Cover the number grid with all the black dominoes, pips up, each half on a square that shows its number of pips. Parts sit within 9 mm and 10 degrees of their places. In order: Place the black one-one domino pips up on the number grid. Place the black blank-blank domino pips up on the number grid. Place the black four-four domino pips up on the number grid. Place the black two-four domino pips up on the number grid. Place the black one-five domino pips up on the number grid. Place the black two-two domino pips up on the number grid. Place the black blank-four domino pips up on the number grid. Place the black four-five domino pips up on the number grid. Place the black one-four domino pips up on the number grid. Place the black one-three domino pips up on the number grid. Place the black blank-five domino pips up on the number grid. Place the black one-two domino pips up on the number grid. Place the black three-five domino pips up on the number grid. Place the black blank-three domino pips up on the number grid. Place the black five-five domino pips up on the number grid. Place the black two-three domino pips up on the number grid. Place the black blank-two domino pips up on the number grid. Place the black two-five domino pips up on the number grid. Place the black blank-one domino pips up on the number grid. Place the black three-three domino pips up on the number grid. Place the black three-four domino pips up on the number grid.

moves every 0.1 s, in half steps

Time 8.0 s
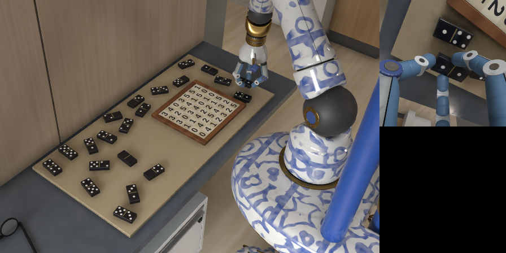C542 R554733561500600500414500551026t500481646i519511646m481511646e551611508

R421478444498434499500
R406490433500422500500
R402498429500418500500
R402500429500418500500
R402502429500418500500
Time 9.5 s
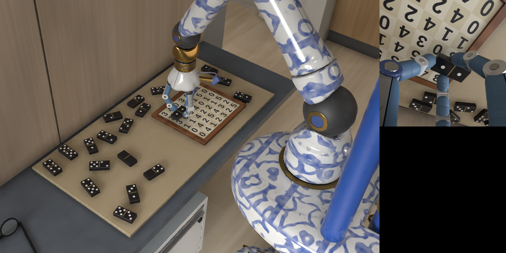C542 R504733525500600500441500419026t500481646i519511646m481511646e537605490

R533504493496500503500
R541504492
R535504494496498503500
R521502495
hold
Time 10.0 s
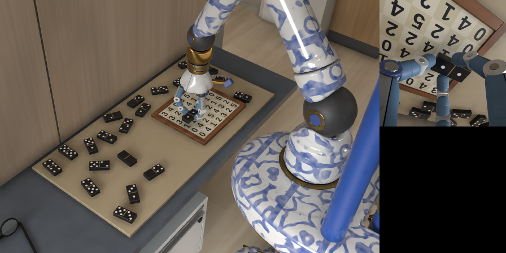C542 R512734523498600497442496419026t500481646i519511646m481511646e543602492

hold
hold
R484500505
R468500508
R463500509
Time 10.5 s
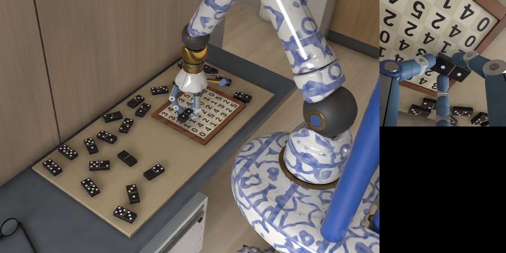C542 R508734524498600497442496419026t500481646i519511646m481511646e541604492

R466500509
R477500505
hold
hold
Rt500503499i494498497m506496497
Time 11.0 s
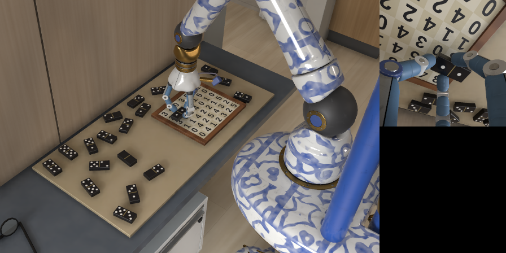C542 R504734525498600497442496419026t500481646i519511646m481511646e539605493

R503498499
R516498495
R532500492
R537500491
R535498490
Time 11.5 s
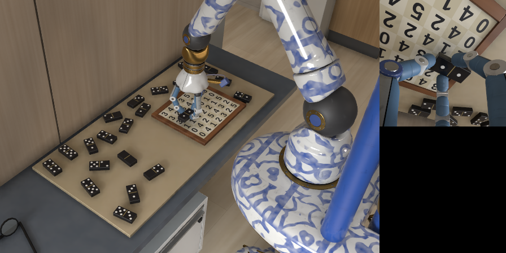C542 R510734523498600497442496419026t500480646i519511645m481510646e541603492

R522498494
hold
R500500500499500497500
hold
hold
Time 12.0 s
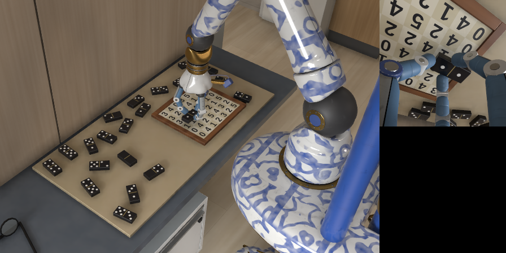C542 R512734523499600497442497419026t500480646i519511645m481510646e542603492

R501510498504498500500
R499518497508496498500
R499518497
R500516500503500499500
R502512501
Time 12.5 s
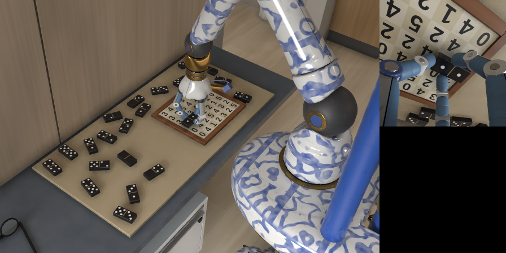C542 R512738523500600501443501418026t500480646i519511645m481510646e539604492

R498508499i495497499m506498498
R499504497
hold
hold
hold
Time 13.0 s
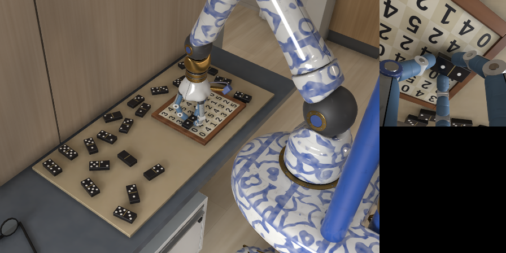C542 R512739522500600501443501418026t500480646i519511646m481511646e539605492

R500500500t500502500i497499499m503498499
R500502500t500501500i499500500m501500500
Rt500499500i501501500m499501500
Rt500498500i502501500m499501500
Rt500497500i502501500m498501500
Rt500497500i503502500m498502500
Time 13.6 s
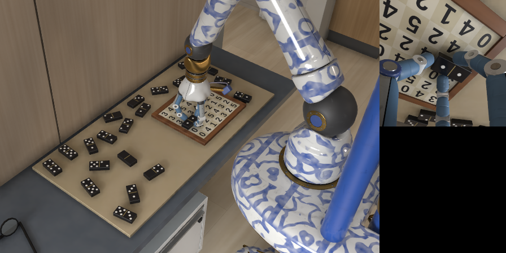C542 R512739522500600501443501418031t500478647i521512647m479512646e539605492

Rt500493500i505503500m495503500
Ri503502500m496502500
hold
hold
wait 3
R500498500
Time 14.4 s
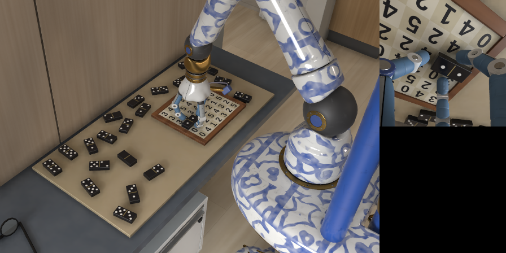C542 R512739522500600501443501418041t500471647i525514647m475514646e539605492

R500484500
R498464499500502500500
R485456485500516500500
R466462466500540500500
R447474446500562500500
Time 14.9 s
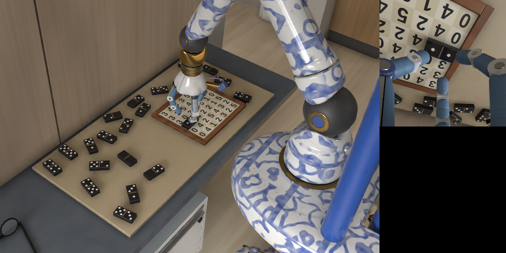C542 R507730518500600501427501431041t500471647i525514647m475514646e539601486

R433486431500576500500
R425496425499584502500e446510427
R423500424497588501500
R423504424499588502500
R423512424500588500500
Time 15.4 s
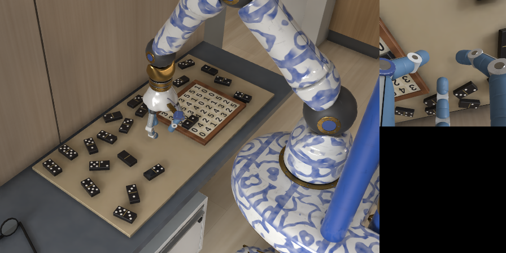C542 R487730498501600501400501504041t500471647i525514647m475514646e526603466

R424520422499588502500
R425524425499586502500
R435524435499576502500
R452520451499558502500
R471512470499536502500
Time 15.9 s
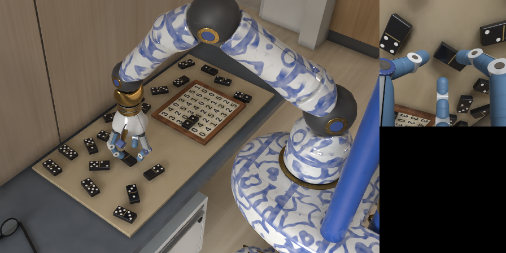C542 R470736481501600500424501565041t500471647i525514647m475514646e515613450

R489504487
R499500497499504502500
hold
R500498500500500500500
R500500500
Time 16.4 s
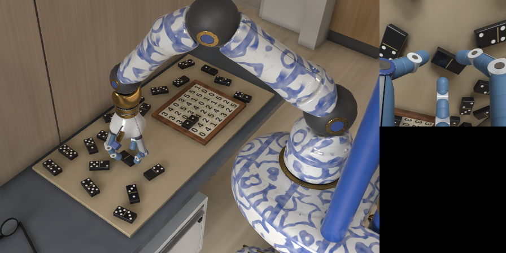C542 R470736480501600500426501568041t500471647i525514647m475514646e514613449

hold
hold
R502514501
R503526499
R503524499
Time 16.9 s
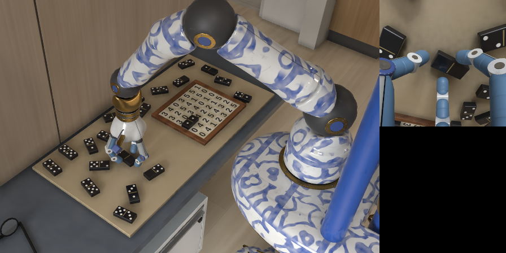C542 R470739480501600500426501568041t500471647i525514647m475514646e513615449

R502516501
hold
hold
hold
Rt500503500i498499500m502499500
Rt500505500i496498500m504498500
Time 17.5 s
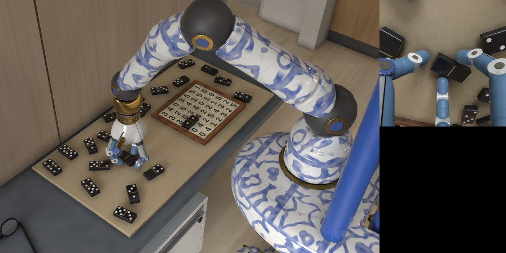C542 R470741480501600500426501568040t500473647i524514647m475514646e512616450

Rt500505500i496498500
Rt500505500i496498500m504498500
Rt500505500i496498500m504498500
Ri496498500m504498500
Rt500502499i497498499m502499499
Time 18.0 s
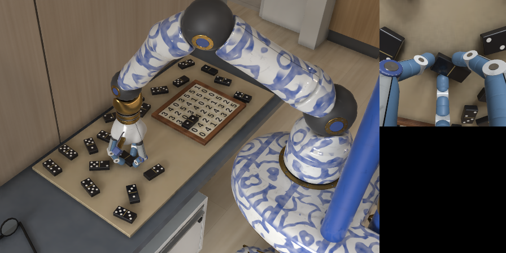C542 R470741480501600500426501568028t500479647i520511647m480511647e512616450

Rt500504498i494497497m506497497
hold
Rt500505498i493497497m507496497
Rm506497498
hold
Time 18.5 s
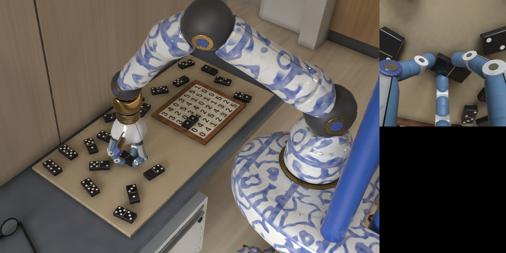C542 R470741480501600500426501568026t500480646i519511646m480511646e512616450

R500496500
R502478501m507497498
R509460505
R535456519500498500500e529466502
R564466537498496499500e535460519
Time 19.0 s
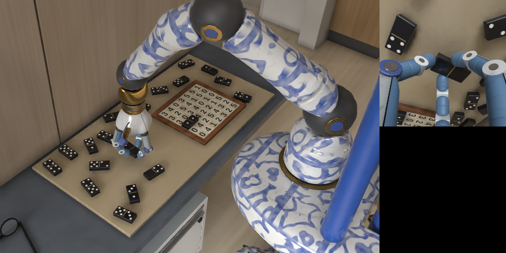C542 R473735482500600500426500567026t500481646i519511646m481511646e516611450

R589480553497494501500e540458540
R604492563497494501500
R611500565497494501500
R612502566496494500500
R611504565496494498500
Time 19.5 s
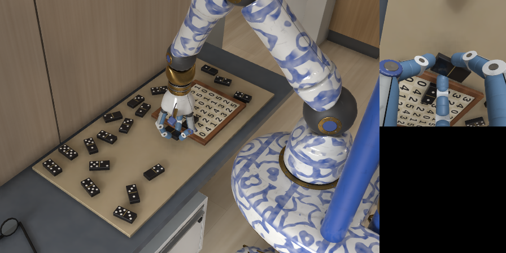C542 R503732499499600496422501562026t500481646i519511646m481511646e528601465

R605504559498494499500
R583504548498496499500
R559504534498496499500
R529502518
R509500505
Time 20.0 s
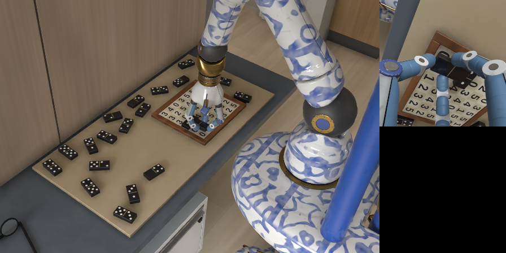C542 R520733509499600495420502559026t500481646i519511646m481511646e537599477

hold
hold
R498510499505500496500
R496518498509498491500
R496518498
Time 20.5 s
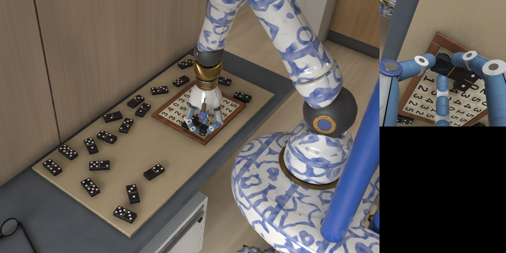C542 R519736509503600499419503559026t500481646i519511646m481511646e533600475

R497516501
R497512501
R497508501
R497504501
hold
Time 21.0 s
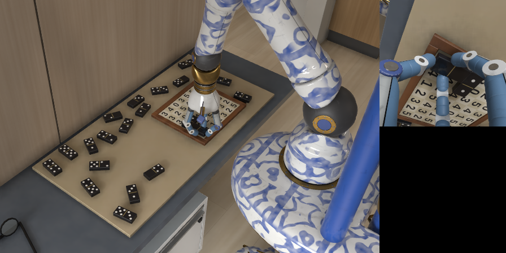C542 R519738509503600499419503559026t500481646i519511646m481511646e531602477

hold
hold
R500500500t500502500i497498499m504499499
Rt500499500i499500500m501500500
Ri501501500m499500500
R500500500t500498500i501501500m498501500
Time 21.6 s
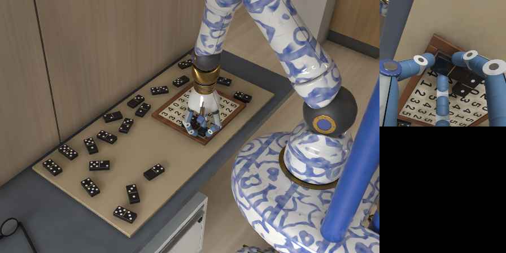C542 R519738509503600499419503559029t500479646i520511647m479511647e531602477

Rt500498500i502501500m498501500
R500494500t500497500i502502500m498502500
R498478499t500494500i504503500m496503500
R493462496t500494500m497502500
R467460485500502500500i503502500
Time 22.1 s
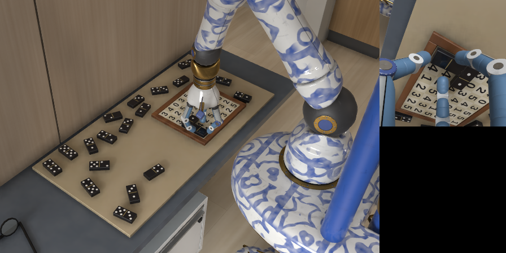C542 R517733508503600499419503559039t500473646i524514647m476514647e533600474

R436470475499502502500
R410482465499502502500t500499500
R397492460499504502500e461520454
R392498455500504504500e459526455
R391500454500504504500
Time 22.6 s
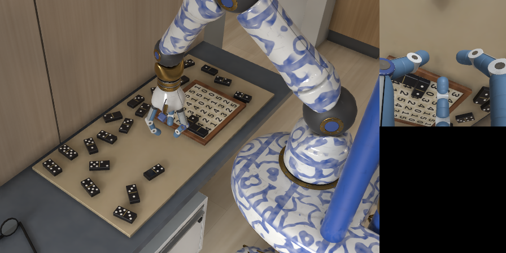C542 R491730498501600499421501561041t500471646i525515647m475514647e526603461

R391500454500504504500
R390500456500504504500
R390500456499504506500
R390500456
R390500456500504504500
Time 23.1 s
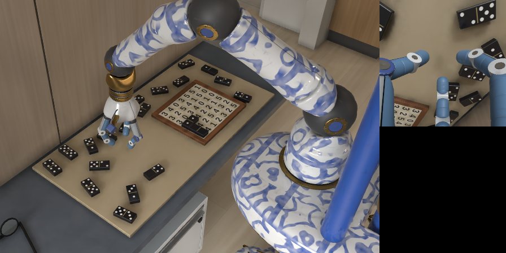C542 R461730486498600498423500564041t500471646i525515647m475514647e515613453

R390500456500504504500
R391508457499504506500
R391518457499504506500
R391526457499504506500
R397528460
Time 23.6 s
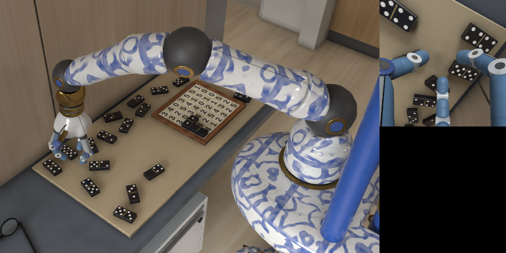C542 R432734474496600498426498567042t500471646i525515647m475514647e504631449

R417526469500502504500
R442520477
R471510491498502504500
R491502500
hold
